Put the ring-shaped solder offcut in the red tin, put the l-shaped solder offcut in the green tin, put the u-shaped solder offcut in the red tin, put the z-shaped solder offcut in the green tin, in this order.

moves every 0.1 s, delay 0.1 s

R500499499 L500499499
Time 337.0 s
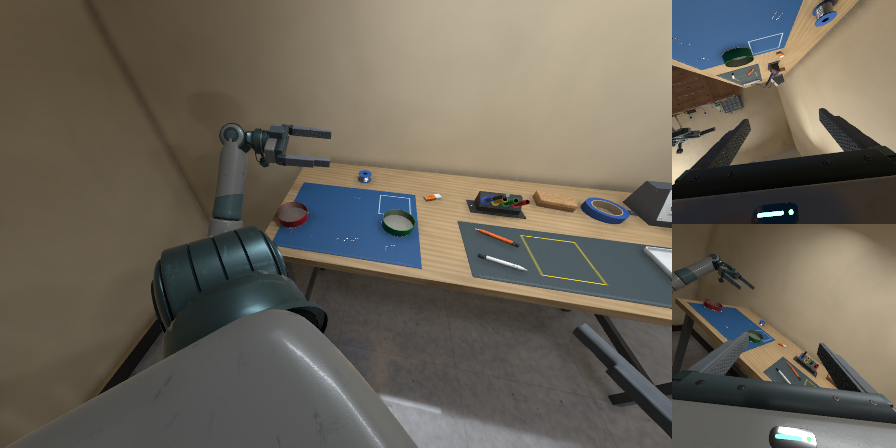C544 R590567283478507597590462523128e601637178 L492574407599510500501485599128e417624344

L496500503502500502500
L489502510504499505500
L482504517507499509500
L476506522510498514500
L474508523513499517500
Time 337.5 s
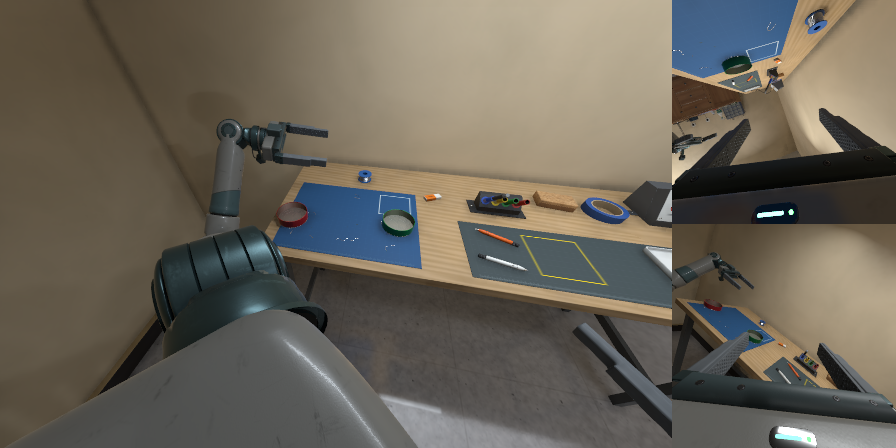C544 R590567283478507597590462523128e601637178 L489575411599516502501481598128e416621346

L474509521514498520500
L476508518515499521500
L478508514515499521500
L481507511514500522500
L482508508514500522500
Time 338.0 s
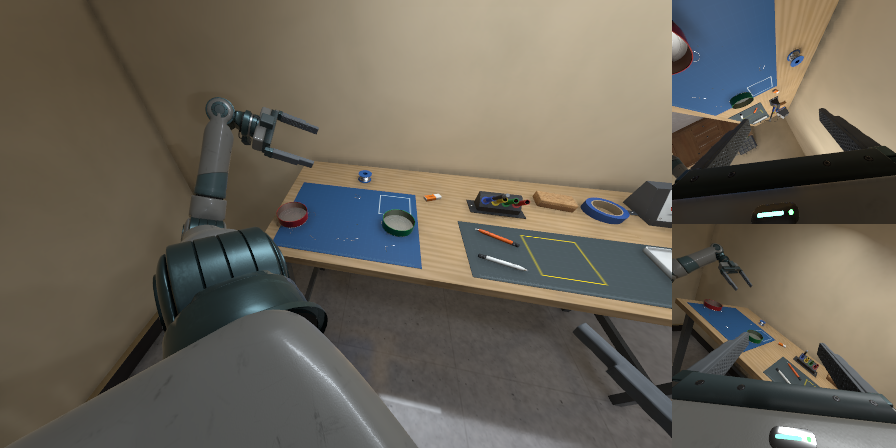C544 R590567283478507597590462523128e601637178 L479579419591540509508463593128e408610351

L484507505514500522500
L485507503514501522500
L486507500514501522500
L487506499514502522500
L488506497513502522500
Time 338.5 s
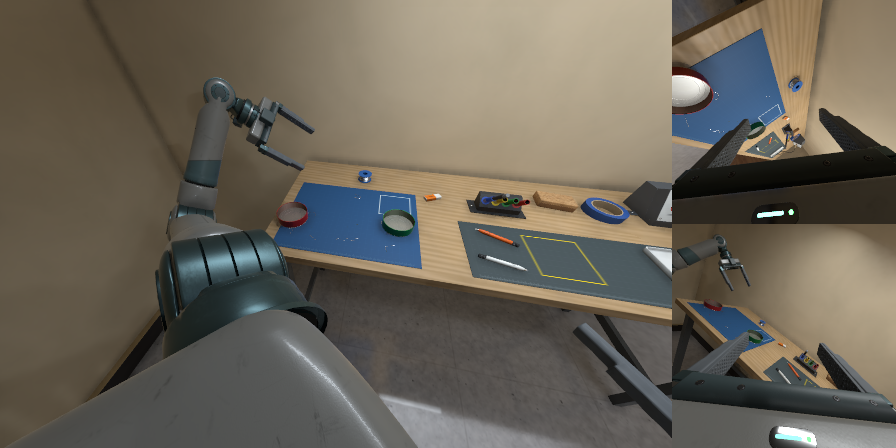C544 R590567283478507597590462523128e601637178 L473583421575563518522450584128e403601353

L489506496513503523500e484476500
L490506495512504523500e482473499
L490506494512504523500e484475499
R499499498 L491506492512505522500e489480500
L492506491511505522500e491481501
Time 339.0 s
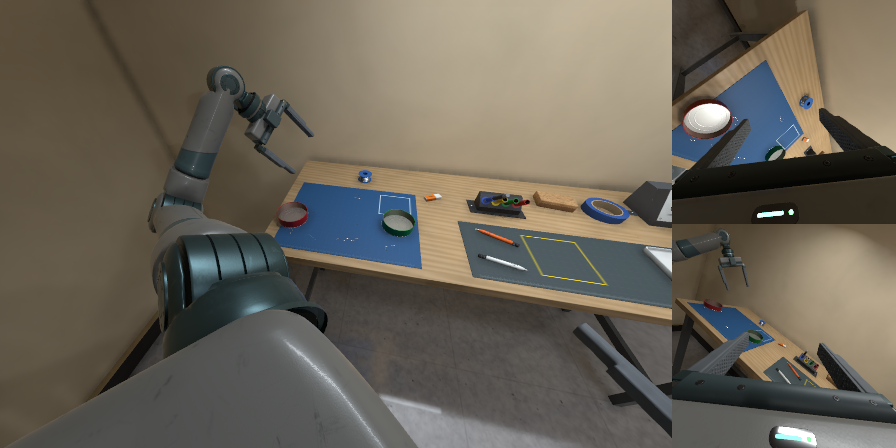C544 R590567283478507597590462523128e601637178 L469586420554580528542447574128e398592353

L492507490511505523500e488475500
L492507489510505523500e488474500
L493507487510506523500
L494507486509507523500
L494507485509508523500
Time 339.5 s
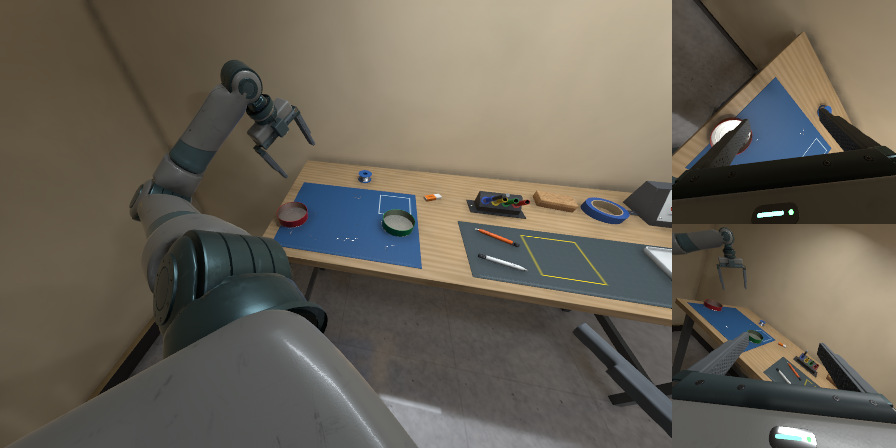C544 R590567283478507597590462523128e601637178 L466589415527589538565454561128e393582353

L494508484508508523500
L495508483508509523500
L495509481507509523500
L495510477505512521500
L496512473503516518500
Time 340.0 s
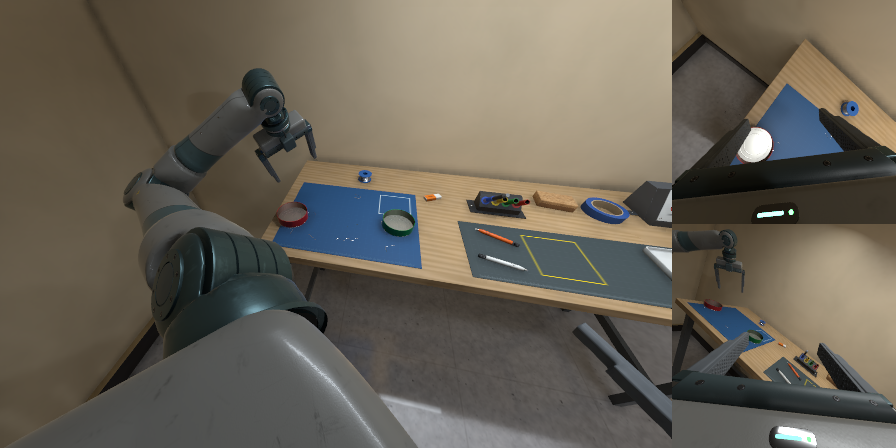C544 R590567283478507597590462523128e601637178 L464593410506589545582470549128e393578354

L496515469501520515500
L496517467501522513500e489506486
L497518467500522512500e488506485
L499519469500522511500e489505485
L500519473499520510500
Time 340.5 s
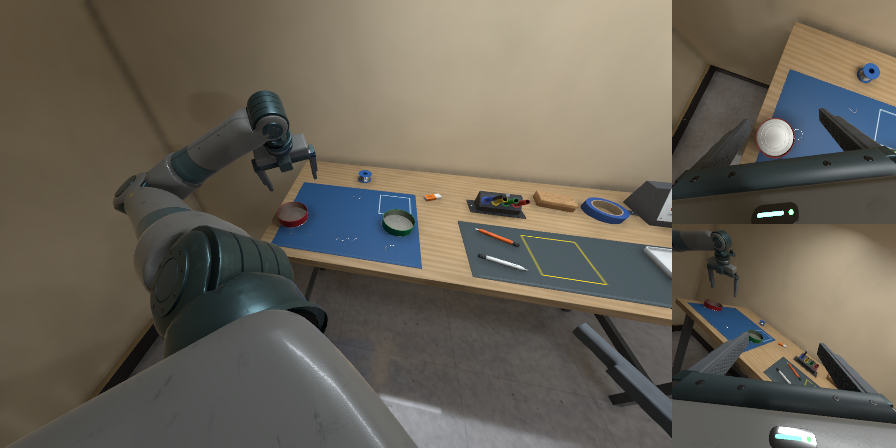C544 R590567283478507597590462523128e601637178 L463599398500588547596488523128e390578351

L500518478499517509500
L500515485500514507500
L500512491500511505500e497506493
L500509495500507504500e498508496
L500505497500504502500
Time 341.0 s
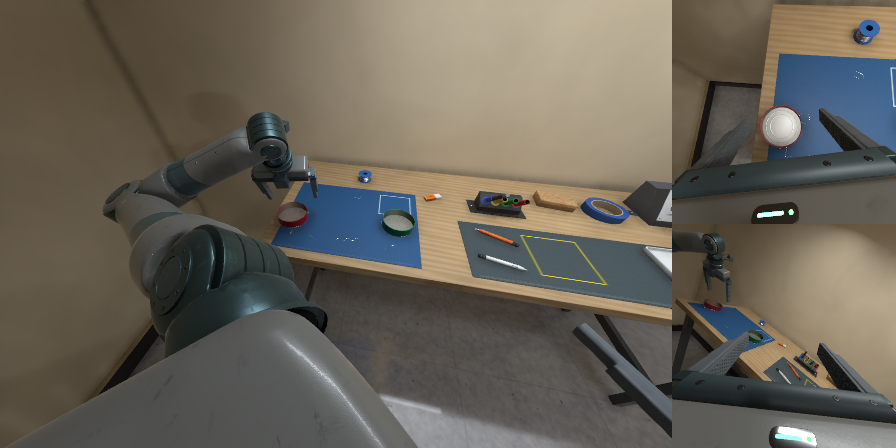C544 R590567283478507597590462523128e601637178 L463606391500588547600499502128e387580347

hold
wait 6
L499498498
L499497498
hold
L500498498
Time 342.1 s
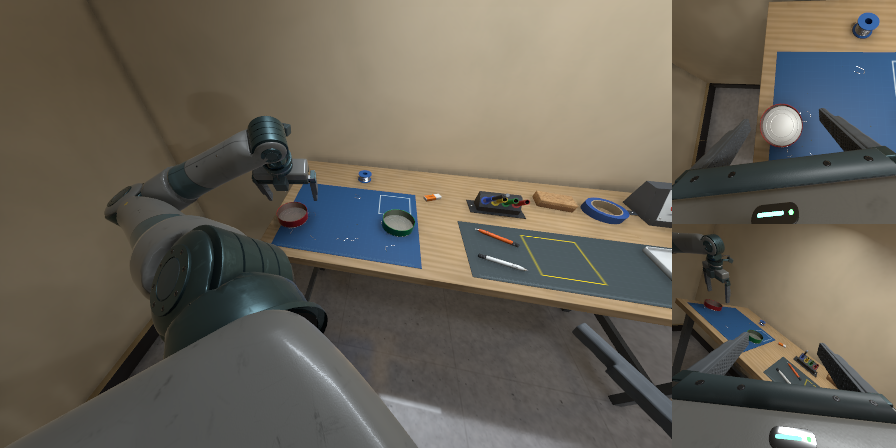C544 R590567283478507597590462523128e601637178 L463607391500588547600500500128e387582346

hold
hold
hold
L496511499
L493523500
L491536500
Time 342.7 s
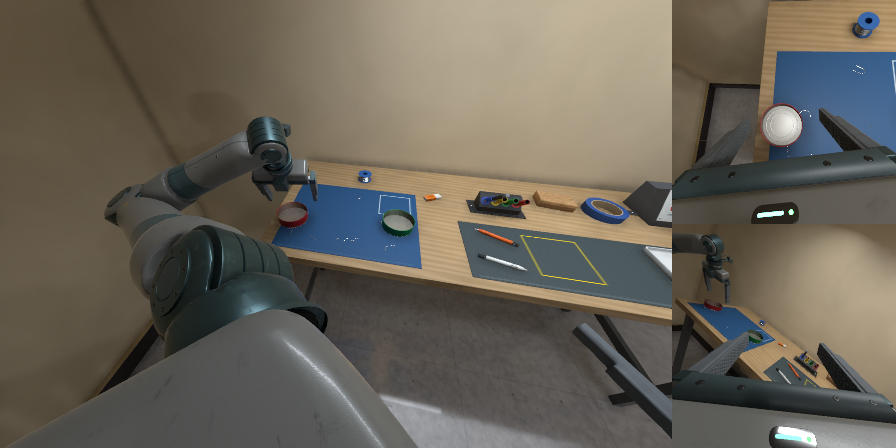C544 R590567283478507597590462523128e601637178 L462610391500589547600500500128e386584344

L492540500
L495536499e491509481
L498528499
L499517498
hold
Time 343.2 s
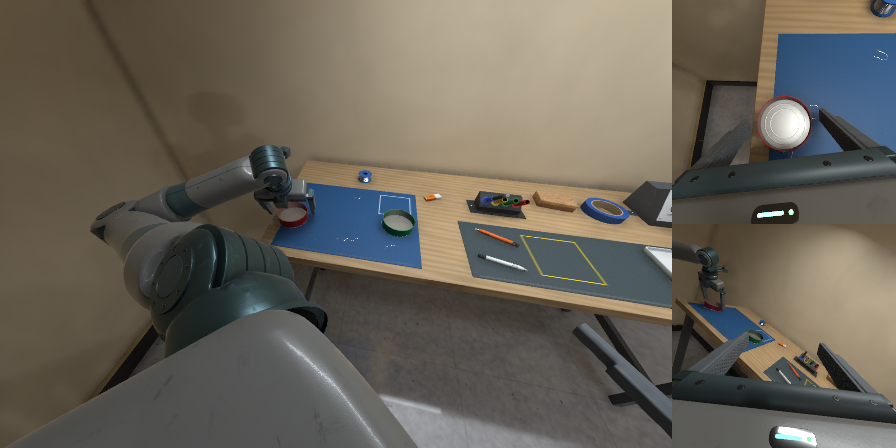C544 R590567283478507597590462523128e601637178 L460622391500589547600500500128e383587337

hold
L500499499
hold
hold
L500499499500500500465
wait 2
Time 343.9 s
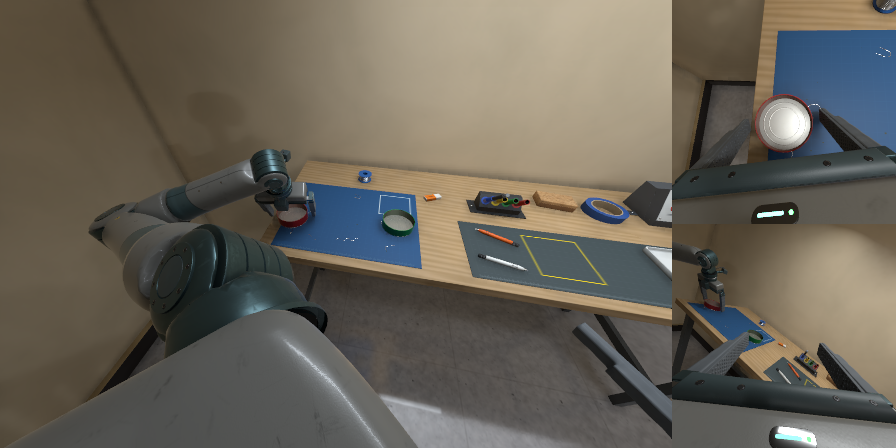C544 R590567283478507597590462523128e601637178 L460624391500589546600500500107e382588337

hold
L500494501
L501486504500500500492
L505478514
L511475528
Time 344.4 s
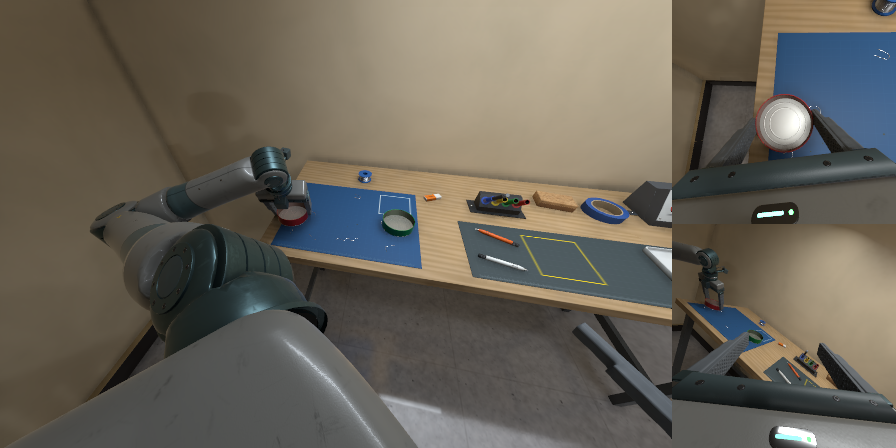C544 R590567283478507597590462523128e601637178 L461621393500589546600500500100e383587339

L517479542
L521489552
L521500553e520476534
L518512546e518482526
L513518533e513493516
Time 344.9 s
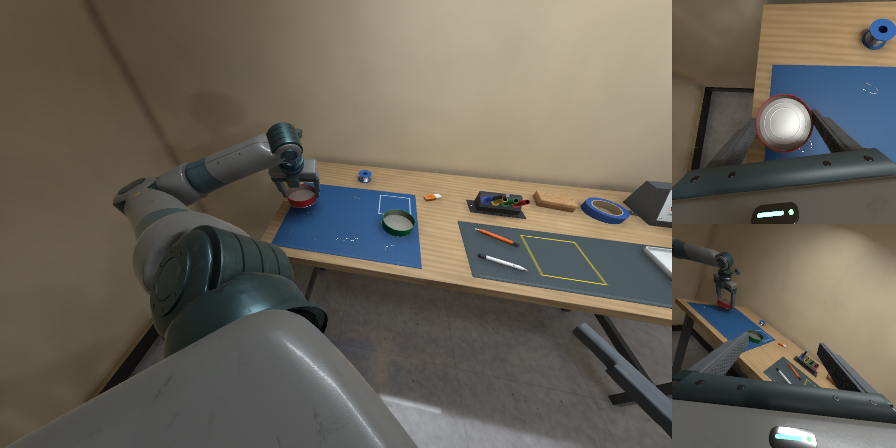C544 R590567283478507597590462523128e601637178 L467617410500589546600500500100e390580350

L508519519e509505507
L504515509e504509501
L501509503
hold
L500501499
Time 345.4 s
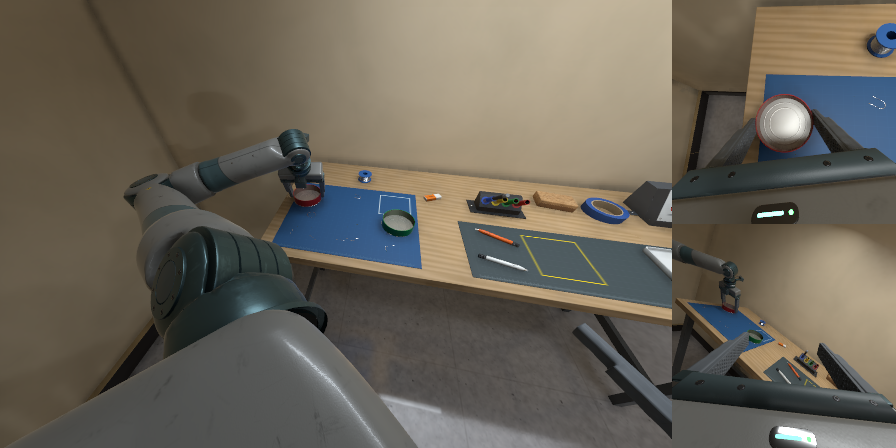C544 R590567283478507597590462523128e601637178 L470624417500589546600500500100e393580354

hold
hold
L500499499500500500524
hold
hold
hold
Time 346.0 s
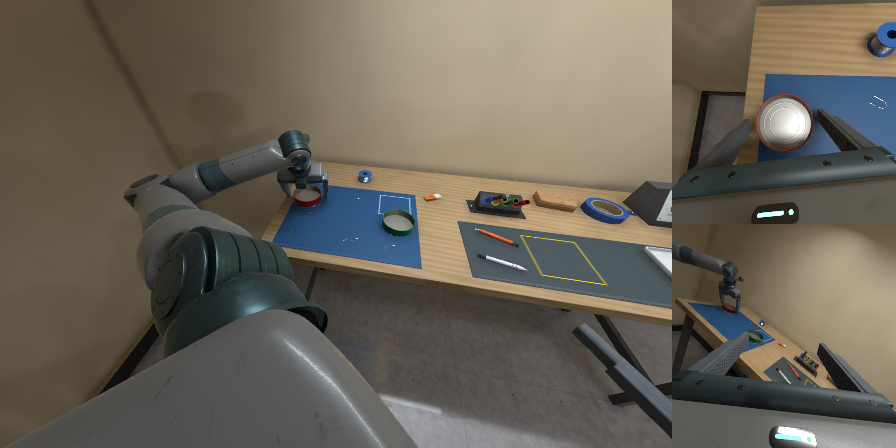C544 R590567283478507597590462523128e601637178 L470624417500589546600500500124e393580354

L500496498
L500484496
L501471492
L505467477500499500500
L509473460499498500500
L511486451499497500500
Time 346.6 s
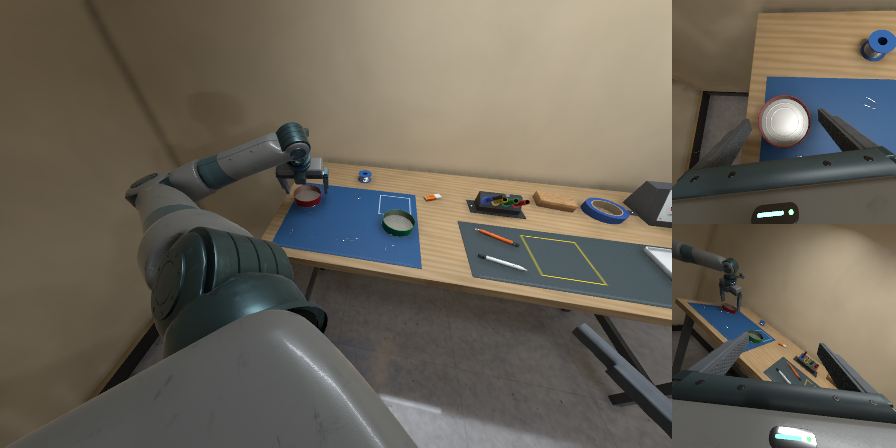C544 R590567283478507597590462523128e601637178 L471618415500589546600500500124e394580355

L511496452e503494505
L509503460499498500500
L506505469
L504503480
hold
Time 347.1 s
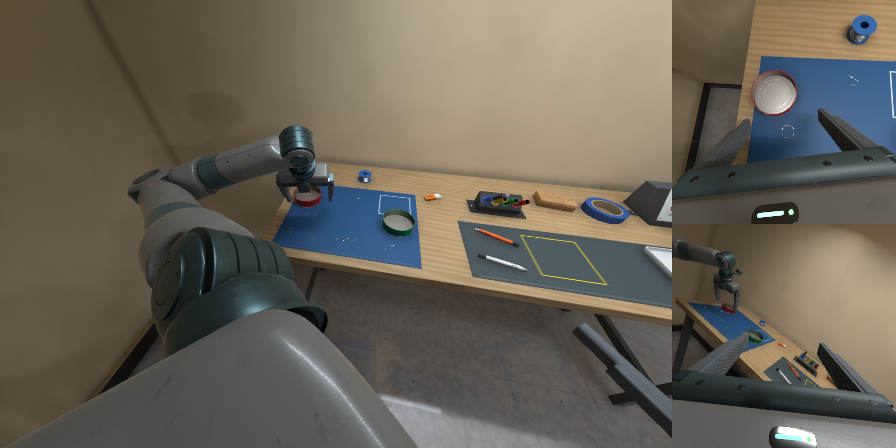C544 R590567283478507597590462523128e601637178 L475615398499589546600500503124e395578356

hold
L500499498
hold
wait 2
L499507499500499500460
L499514499500499500460
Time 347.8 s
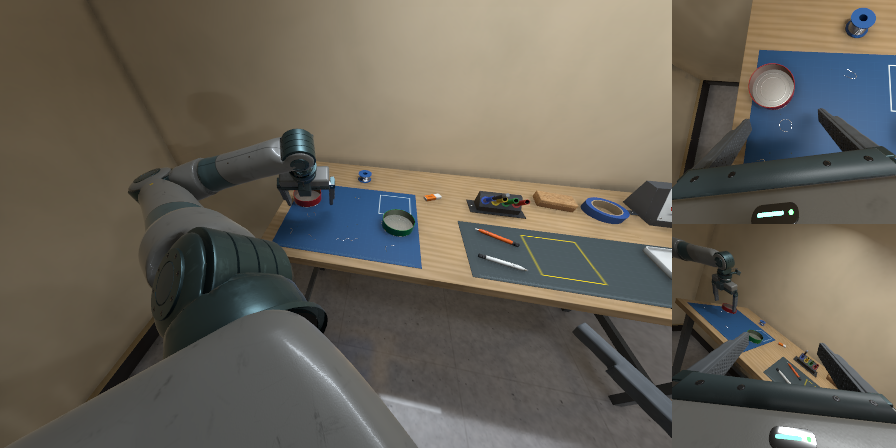C544 R590567283478507597590462523128e601637178 L475616396499589545600500503124e395578357

L499520499500499500460
L500521499500499500460
L500518499500499500475
L500516498
L499512498
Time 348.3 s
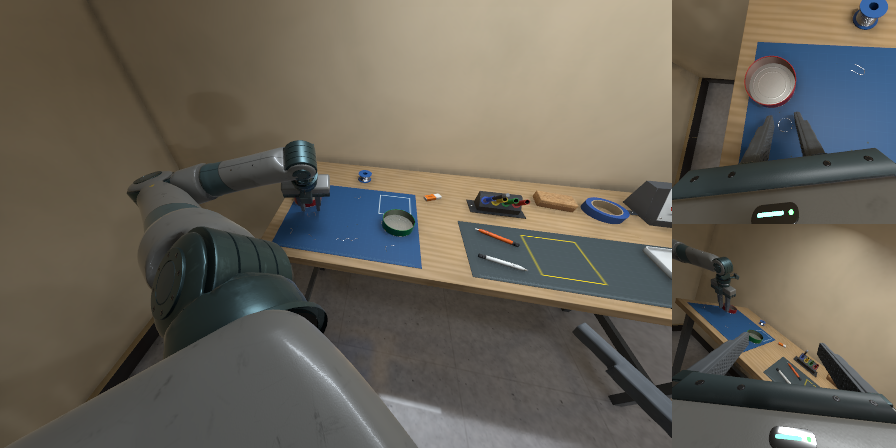C544 R590567283478507597590462523128e601637178 L475623396498589545600500505038e394579355

L499509498
hold
L500502499
hold
hold
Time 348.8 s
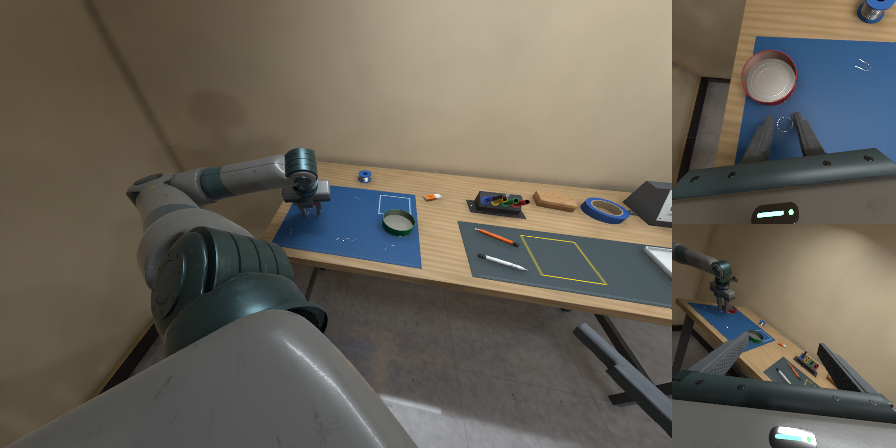C544 R590567283478507597590462523128e601637179 L475626396498589545600500505039e394580355

L500500499500500500487
L500499499
hold
hold
L499498499
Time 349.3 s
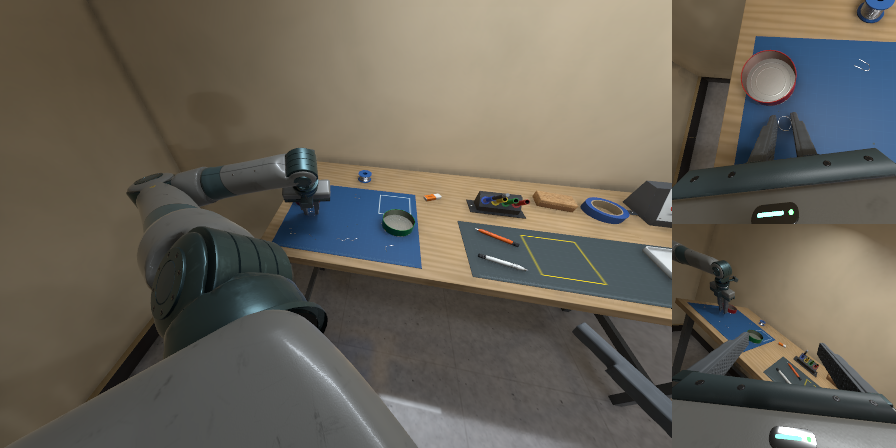C544 R590567283478507597590462523128e601637178 L475626396498589545600500505026e394580355

L499497499
L499490499
L500481499e501494504
L499470503e503492506
L498465507e505491508
L497468512e504493507
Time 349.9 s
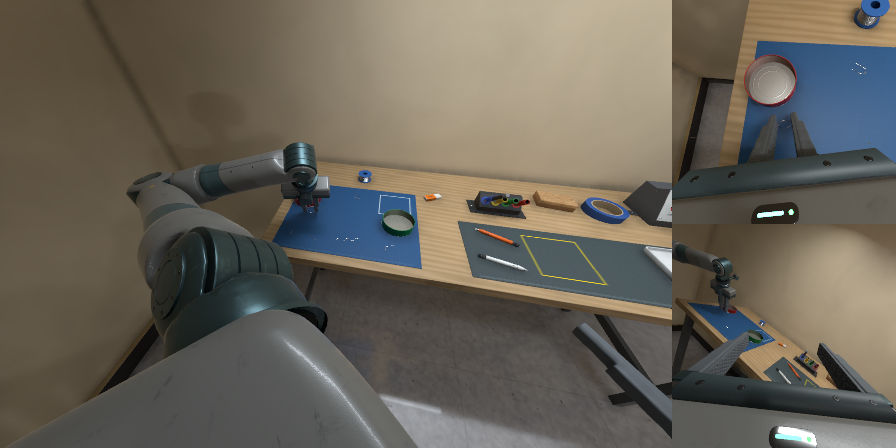C544 R590567283478507597590462523128e601637178 L475622396498589545600500505026e394579355

L497475513
L497485510
hold
hold
hold
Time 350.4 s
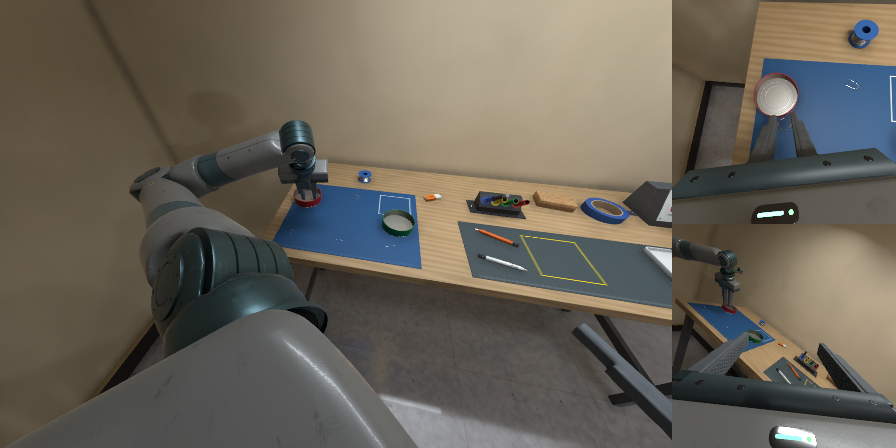C544 R590567283478507597590462523128e601637178 L474613400498589545600500505026e395578357

hold
hold
hold
hold
hold
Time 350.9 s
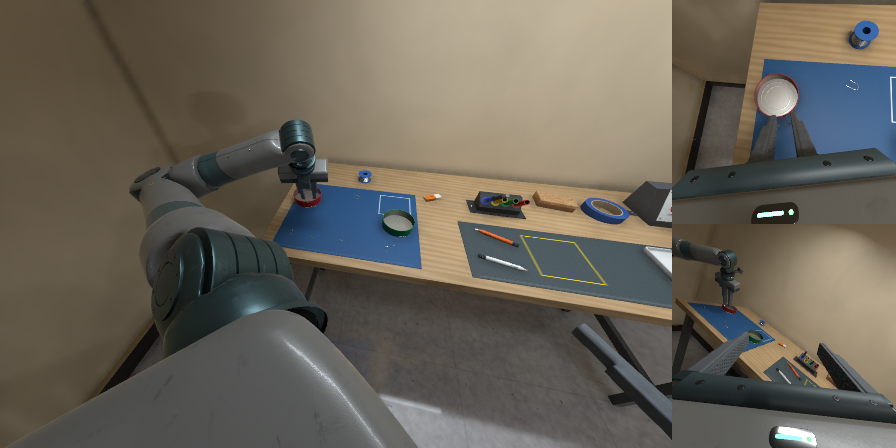C544 R590567283478507597590462523128e601637178 L474613400498589545600500505026e395578357

hold
hold
L497495510501501500500
L495493521501503500500
L491494534502504500500
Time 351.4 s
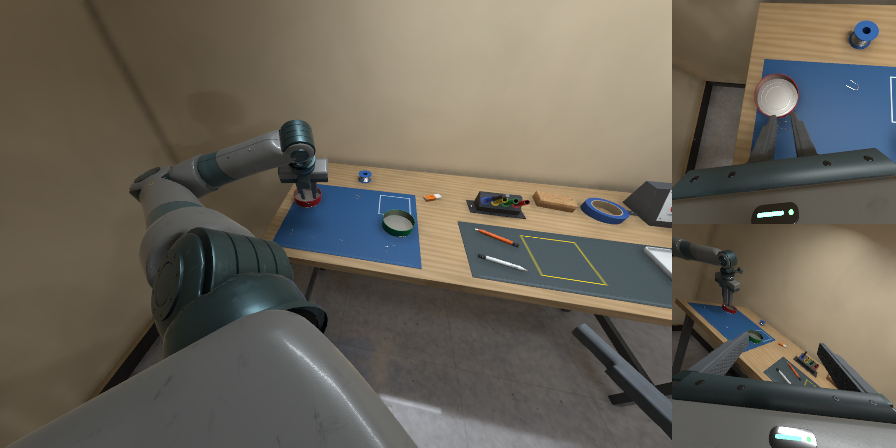C544 R590567283478507597590462523128e601637178 L474613401498589545600500505026e395578357

L490500540502505500500
L491512535502504500500e493505493
L493522525502503500500e493505492
L496528513502502500500
L498527505
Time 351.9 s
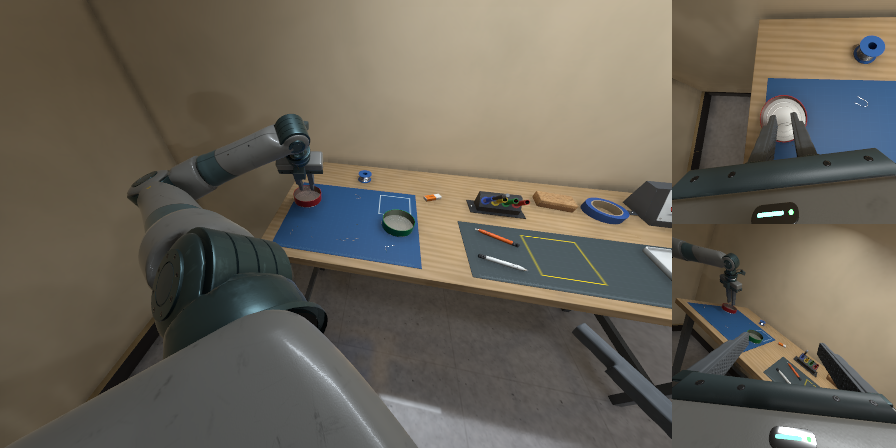C544 R590567283478507597590462523128e601637178 L471615414500588547600500499026e394579355

L499522501
L500516499
L500509499
hold
hold
